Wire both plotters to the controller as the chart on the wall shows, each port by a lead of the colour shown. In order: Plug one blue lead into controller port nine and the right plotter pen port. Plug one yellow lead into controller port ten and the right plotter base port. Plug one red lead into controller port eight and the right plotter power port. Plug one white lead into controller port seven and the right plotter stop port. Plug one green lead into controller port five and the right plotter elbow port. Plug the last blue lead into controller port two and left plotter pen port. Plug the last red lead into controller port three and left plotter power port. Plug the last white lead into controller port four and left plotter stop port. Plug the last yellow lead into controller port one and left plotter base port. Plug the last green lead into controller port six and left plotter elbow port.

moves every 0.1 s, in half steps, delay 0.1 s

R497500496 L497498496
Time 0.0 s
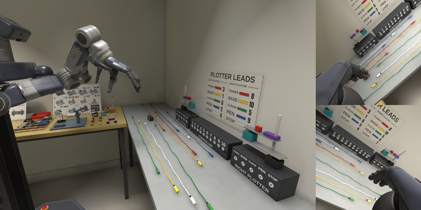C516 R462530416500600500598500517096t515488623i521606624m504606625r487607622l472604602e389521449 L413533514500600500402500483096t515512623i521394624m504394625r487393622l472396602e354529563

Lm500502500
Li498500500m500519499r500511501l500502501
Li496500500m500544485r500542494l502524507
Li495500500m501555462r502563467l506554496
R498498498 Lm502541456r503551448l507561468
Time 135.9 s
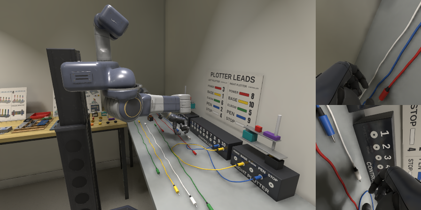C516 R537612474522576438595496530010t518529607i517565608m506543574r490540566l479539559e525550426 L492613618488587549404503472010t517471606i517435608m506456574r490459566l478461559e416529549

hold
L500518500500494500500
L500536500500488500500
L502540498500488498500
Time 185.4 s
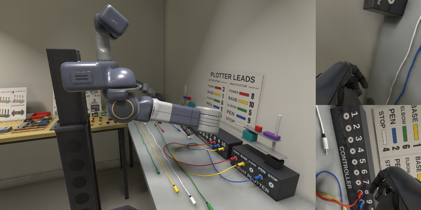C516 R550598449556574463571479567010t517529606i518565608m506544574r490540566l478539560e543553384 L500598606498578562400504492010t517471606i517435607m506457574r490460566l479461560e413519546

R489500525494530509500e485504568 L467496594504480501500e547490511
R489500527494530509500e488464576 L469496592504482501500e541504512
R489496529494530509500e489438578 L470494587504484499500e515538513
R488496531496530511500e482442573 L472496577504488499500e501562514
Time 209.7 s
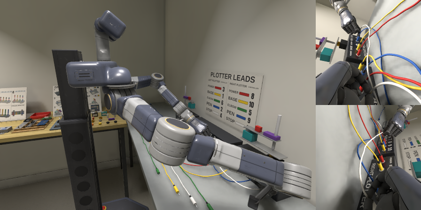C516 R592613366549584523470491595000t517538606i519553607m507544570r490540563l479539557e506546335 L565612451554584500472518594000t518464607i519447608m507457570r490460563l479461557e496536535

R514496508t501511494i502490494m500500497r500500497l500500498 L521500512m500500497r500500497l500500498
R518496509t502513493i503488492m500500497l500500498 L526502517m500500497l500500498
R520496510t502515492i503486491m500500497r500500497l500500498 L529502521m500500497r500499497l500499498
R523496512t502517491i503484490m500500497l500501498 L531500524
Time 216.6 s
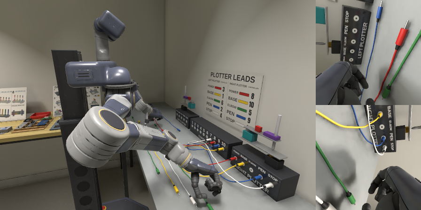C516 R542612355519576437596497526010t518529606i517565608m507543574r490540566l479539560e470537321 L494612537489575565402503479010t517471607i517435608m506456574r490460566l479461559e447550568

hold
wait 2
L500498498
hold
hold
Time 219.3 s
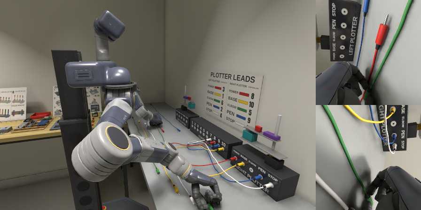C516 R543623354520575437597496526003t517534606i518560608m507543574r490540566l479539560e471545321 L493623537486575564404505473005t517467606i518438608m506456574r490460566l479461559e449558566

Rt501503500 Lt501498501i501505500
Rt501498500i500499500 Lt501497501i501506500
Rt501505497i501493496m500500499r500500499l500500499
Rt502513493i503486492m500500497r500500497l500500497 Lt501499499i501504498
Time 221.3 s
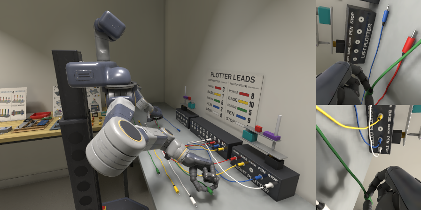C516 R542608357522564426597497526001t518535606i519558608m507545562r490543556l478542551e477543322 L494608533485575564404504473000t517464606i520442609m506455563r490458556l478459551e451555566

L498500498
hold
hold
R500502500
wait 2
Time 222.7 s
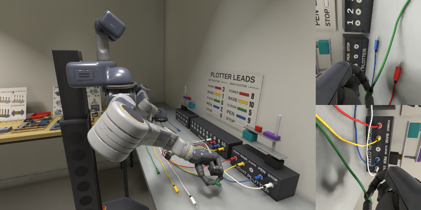C516 R551606364541563435585499553001t518535606i519558608m507545562r490543556l478542551e479535322 L504607517493572570400498492000t518464606i520442609m506455563r490457556l478458551e469559557

R519496515501464504500t502516491i503485491 L529496451505528505500e543490471
R521496514501464504500t502518489i504484489 L530496453505530505500e536486477
R521496514502464502500t502520487i504482487 L532496457503530504500e529480482
R519496513502462502500 L533496459502532502500
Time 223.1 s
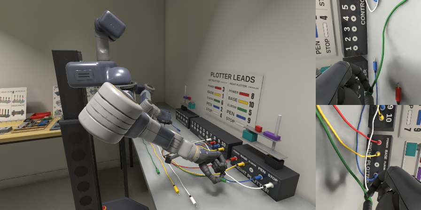C516 R557605368556565448567501574001t517535606i518558608m507545562r490543556l478542551e476525322 L512606506506568573401493514000t518464606i520442609m506455563r490457556l478458551e479557551

R519496513503462504500t503521487i505481487 L533496459502534502500
R519496513503464504500i504481487 L535496461500534500500
R519496513503464504500 L537496462498534500500t502489494i500511493
R519498513503464506500 L536498464496536501500t503487492i501513491
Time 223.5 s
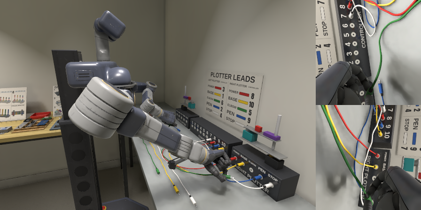C516 R562605371566566464547502588001t517535606i518558608m507545562r490543556l478542551e472522322 L520605498521567571407492536001t518464606i520442609m506455563r490457556l478458551e483552548

R518498511503466506500 L534498467494536499500t503484491i502515490
R514496511501472504500 L528498474494530499500t502482489i503516490e491472514
R510496510501478504500 L521498482496524499500t502480487i504517488
R510498508503480504500t502517490i503484489 L519498484496520501500t502479486i504518487
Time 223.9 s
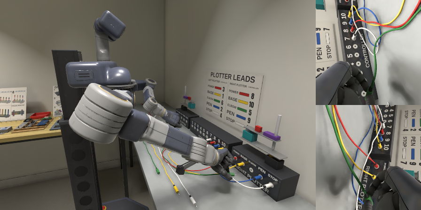C516 R566605374570570483521502598001t517536606i518558608m507545562r490543556l478542551e472525322 L529605490539569560420493560001t520465607i519443608m506455563r490457556l478458551e482547550

R509498506503482504500t502512493i503487492m500500499r500501499l500500499 L519498482494518501500t501481488i503517489r500500499
R509498506501482504500t501509495i501490494 L519498482494520499500t501485491i503513492m500499499l500500499
R510498508501482504500i502490494 L519498484494520499500t500490494i502509495r500499498
R510500508501482504500m500500501l501500501 L519498482494520501500r500499499
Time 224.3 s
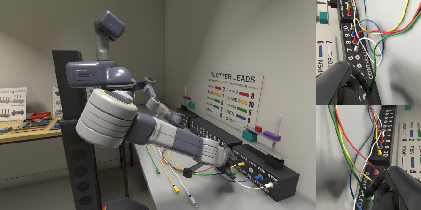C516 R569605376569572493509501600001t517535606i518558608m507545562r490544555l478542550e474527322 L534605486547571552429495570001t519465607i518443608m506455562r490457556l478458551e481544552

R512500508500482502500 L519498480494520501500
R512498508500482502500 L521498482494520501500m500501501
R510500508501482504500 L521498482494520501500
R512500508501484504500 L521500482494518501500
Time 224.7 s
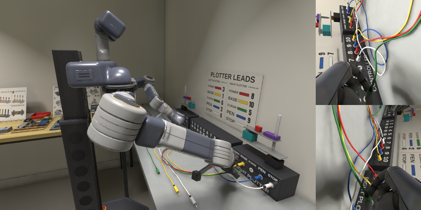C516 R572605378567574505493500600001t517535606i518558608m507545563r490544555l478542551e478530322 L540605480554574541442497582001t519465607i519443608m506455562r490456555l478458550e479541554

R512500508501484504500 L522500479494518501500e504484499
R512500508501482504500 L527502480494520501500e509480492
R514502508501482504500 L527504480494520501500e509482492
R514502509501482504500 L527506480492520502500e509486492
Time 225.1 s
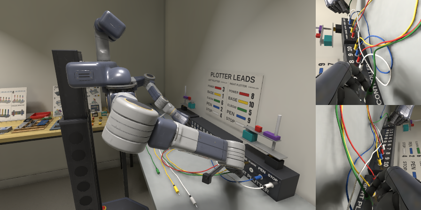C516 R575606380564576514479499598001t517535606i518558608m507545563r490544555l478542551e485532324 L546605475558576529455500589001t519465607i519443608m506455563r490456555l478458550e480538553

R516504511501482504500 L529508482494518501500
R526512517501486504500 L535514481496512501500t500489494r500500501l501500501
R535518522500490502500 L541518480496508501500t500490494
R534520520 L538520484
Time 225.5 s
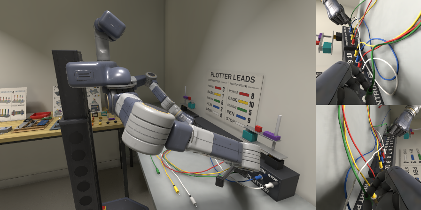C516 R580608383559577522468498595001t517535606i518558608m507545563r490544555l478542551e493535327 L554608470560578520465503594001t519465607i519443608m506455563r490456556l478458551e484535550

R525518513 L527518491
R510510508 L512510498
hold
hold
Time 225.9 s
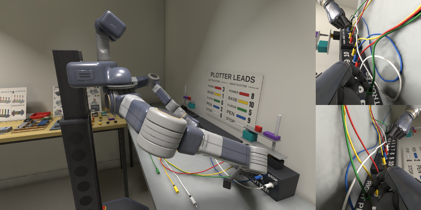C516 R585612386559578523467498594001t517535606i518558608m507545563r490544555l478542551e500539330 L559612468560578519466503594001t519465606i519443608m506455563r490456556l478458551e488537546

hold
L498498500
hold
R498496500
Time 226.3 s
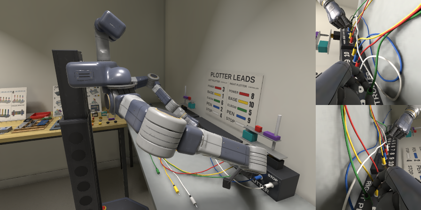C516 R585612386559578523467498594001t517535606i518558608m507545563r490544555l478542551e500539330 L559611468560578519466504594001t519465606i519443608m506455563r490456556l478458551e488537546

hold
hold
hold
R505496503498500502500 L505498503500508500500
R509496506496502503500 L513496506500514500500
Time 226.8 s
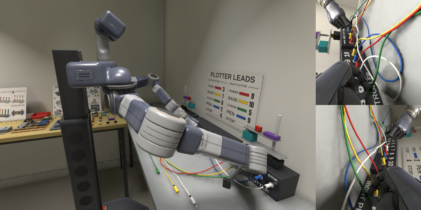C516 R585611386559578523467498594001t517535606i518558608m507545563r490544555l478542551e500539330 L559611468560578519466504594001t519465606i519443608m506455563r490456556l478458551e488537546

R510498508498502502500 L513496506
R509498504 L509498504500502498500
R507498503 L507500503
R505498505 L505498503
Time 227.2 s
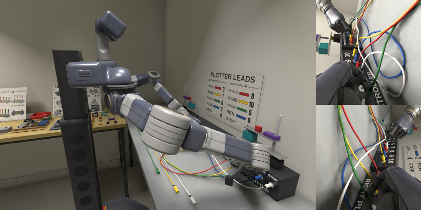C516 R587611386558579521468498595001t517535606i518558608m507545563r490544555l478542551e503538331 L562611469561578515472504596001t518465606i519443608m506455563r490456556l478458551e489533545

R505496505 L505498503
R505496503 L505500505
hold
R502498502t501512494i503488493r500499501 Lt500489494i501510495
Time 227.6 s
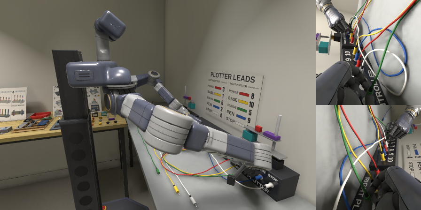C516 R589611387558579521468498595001t518535606i518558608m507545563r490544555l478542551e504538332 L564611469561578515472504596001t519465606i519443608m506455563r490456556l478458551e489532544

Rt501514492i503486491 Lt500487492i501512493
Rt501516491i501485490 Lt501485491i502513492
R497500505t502518490i498485490 L501498504500500500500t502483489i504515490
Rt503520488i502482487 Lt502481488i504517489
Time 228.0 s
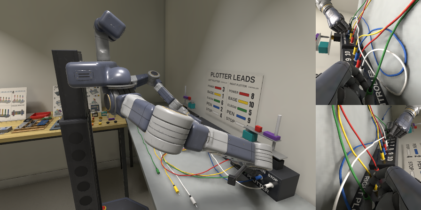C516 R589611387558579521468498595001t517535606i520557608m507545563r490543556l478542551e504538332 L564611469561577515472504596001t518465606i518442608m506455563r490456556l478458551e489532544

Rt504521486i504481486 Lt502479486i504519487
hold
L503500504
L503500504
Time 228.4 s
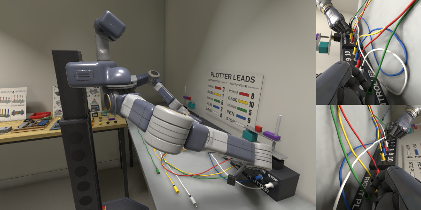C516 R589611387558579521468498595001t517535607i519557608m507545563r490543556l478542551e504538332 L564611470561578515473504596001t518465606i519442608m506455563r490456556l478458551e489532544

L505502505
L507502507
L508500509
L507500507
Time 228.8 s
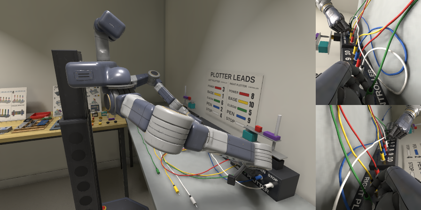C516 R589611387558579521468498595001t517535607i519557608m507545563r490543556l478542551e504538332 L564611470561578515473504596001t518464606i519442608m506455563r490456556l478458551e490532544

hold
hold
R494498499t503519487i504482488
R489498498t502517489i503485490
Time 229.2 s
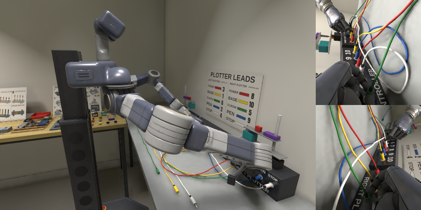C516 R589611387558579521468498595001t517535607i519557608m507545563r490543556l478542551e504538333 L565611470561578514473504596001t519464606i519442608m506455563r490456556l478458551e490531543

R485498497t502513492i503488493m500500499r500501499l500500499
R481498498t501508495i501492495m500500498r500501498
R481498498t501506497i501495497m500500499r500501499
R485498497t501506497
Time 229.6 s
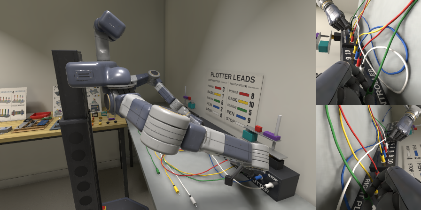C516 R586611386558579521468498595001t517535607i518557608m507545562r490544555l478542550e502538331 L565611470561578514473504596001t519464606i519442608m506455563r490456556l478458551e490531543

R490498500m500500501
Rr500500501l500500501
hold
Rm500500501r500499501
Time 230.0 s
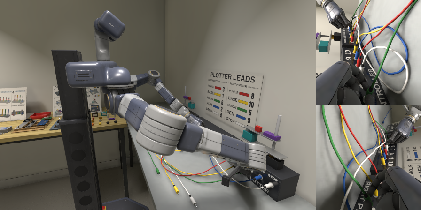C516 R584611386558579521468498595002t517535607i519557608m507545562r490544556l478542551e500537330 L565611470561578514473504596001t519464606i519442608m506455563r490456556l478458551e490531543

Rt501505497i501496498
R505500503498500502500
R509500504497500505500
R511500504497500505500
R509502504499500504500
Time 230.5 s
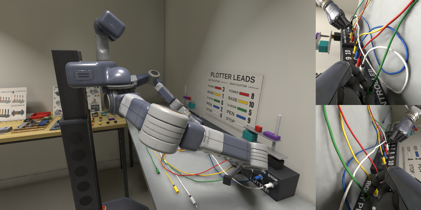C516 R585611386556580520468499595001t517535606i519557608m507545563r490543556l478542551e502537331 L565611470561578514473504596001t519464606i519442608m506455563r490456556l478458551e490531543

R509502504
R507500505
R507498505
R507498505
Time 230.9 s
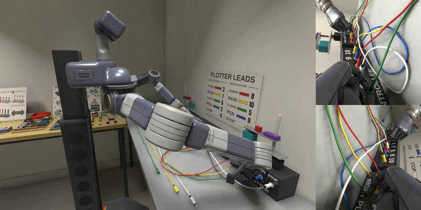C516 R588612387555581520468498595001t517535606i519557608m507545563r490543556l478542551e505537333 L565611470561578514473504596001t519464606i519442608m506455563r490456556l478458551e490531543

R507498505
R507498505
Rt500505498l501499500
Rt500506497i500494497
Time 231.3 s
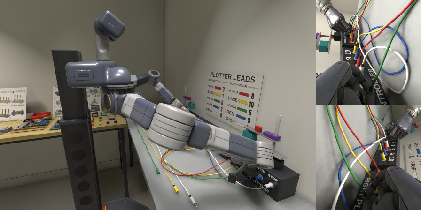C516 R589612387555581520468498595001t518535606i519557608m507545563r490543556l478542551e506537334 L565611470561578514473504596001t519464606i519442608m506455563r490456556l478458551e490531543

Rt500507497l501500500
Rt500508496i501493496
Rt500511494i502490494
R504498501t501517490i503484490m500499501l500500501
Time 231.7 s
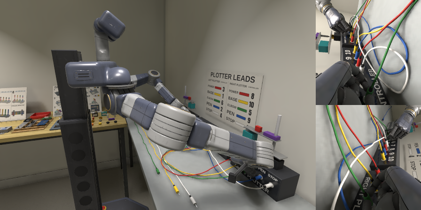C516 R589612387555581520468498595002t518535606i518557608m507545563r490543556l478542551e506537334 L565611470561578514473504596001t519464606i519442608m506455563r490456556l478458551e490531543

Rt502521487i504481487
R509498502
R511498504m500500499l500500499
R513498504
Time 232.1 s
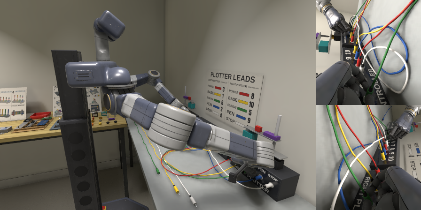C516 R590612387555581520468498595001t518535606i519557608m507544564r490543556l478542552e507537334 L565611470561578514473504596001t519464606i519442608m506455563r490456556l478458551e490531543

R511498504m500501499
R511498502
R511498502
hold
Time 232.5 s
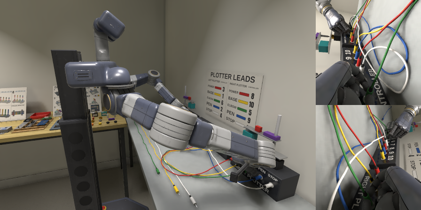C516 R590611388554582520468498595001t519535606i519557608m507545563r490543556l478542551e507538335 L565611470562578514473504596001t519464606i519442608m506455563r490456556l478458551e490531543

hold
R504498501t500516491i503485491 L501500504500500500500t500484490i502515490
R498500500t500506497i501494497 L496500501500500502500t500494497i501506497
R494500499498502502500t500499500i500501500 L491500498498500509500t500501500i500499500
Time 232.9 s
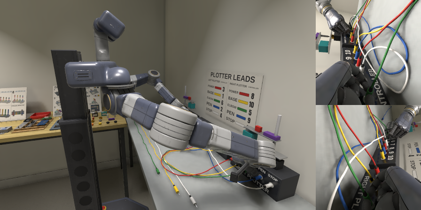C516 R590611388554581520468498595001t519535606i519557608m507545563r490543556l478542551e507538335 L565611470561578514473504596001t519464606i519442608m506455563r490456556l478458551e490531543

R487502496499504504500t500498500i500502500 L485500495496498513500t500503500i499498500
R476504494498504502500t501496500i500504500 L478500492495498515500t501505502i499496500
R470504492498504502500t501496501 L474502491495498515500t501504500
R480500494 L483500495498498511500t500502500i499497500m500500501r500501501l500500501
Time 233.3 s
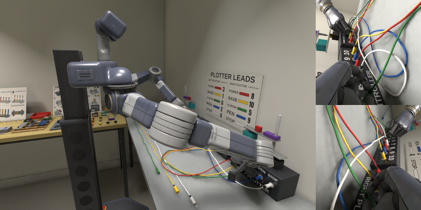C516 R589612387553583518470499595004t518533606i518559608m507545563r490543556l478542551e506536333 L562612469554583513471504596004t518467607i519440609m506455563r490456556l478458551e492524540

R493498497t501498500 Lt499500499m500501505r500502503l501502503
Rt500500499i500501500m500499504r500499502l501499503 Li499500499m500501506r500504505l501503504
Rt499500499m500498507r500498506l500499503 Li500500499m500500506r500501504l501502506
Rm500498507 Lm500500506r500501503
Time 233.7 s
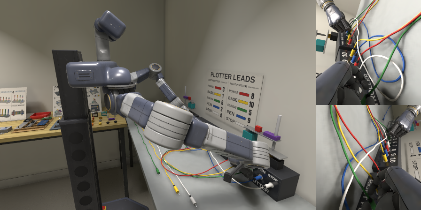C516 R586612386553583517471499596007t519531606i518561608m507545563r490543557l478541551e504536332 L560612468550586513470503595007t518469606i518438608m506456567r490459559l479460554e493520537

Ri499500500m500500506r500499504l501498503 Lm500500505r500500502l500500503
Rt499503501i500496500m499500505r500499505l501498506 Lt500496500i500504500m500500504r500501505l500500503
Rt499504501i500495500 Lt500495500i500505500m500500502r500500504l500500502
Ri500495500 Li500505500
